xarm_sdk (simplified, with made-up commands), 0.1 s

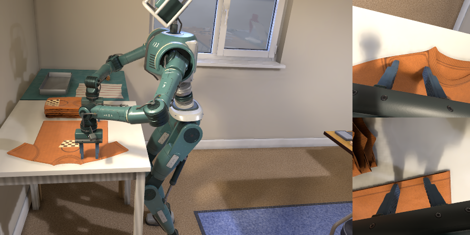R 427 -39 798, 0 0 -100, -100 -2 0, 50. L 419 348 795, 0 -1 -100, 100 0 0, 50. Base. Camera 320 1622 1526, -19 -90 -39, -98 17 8
right.set_servo_cartesian([426.5, -38.8, 797.7, -180.0, -0.2, -88.9])
right.set_gripper_position(384)
left.set_servo_cartesian([418.7, 347.8, 795.0, 180.0, 0.5, 90.3])
left.set_gripper_position(386)
base.move(0.0, 0.0, 0.0)

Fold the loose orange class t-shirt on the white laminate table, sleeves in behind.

right.set_servo_cartesian([426.5, -38.8, 793.7, -179.9, -0.2, -88.9])
left.set_servo_cartesian([418.6, 347.8, 790.9, 179.9, 0.5, 90.3])
base.move(0.0, -0.1, 0.0)
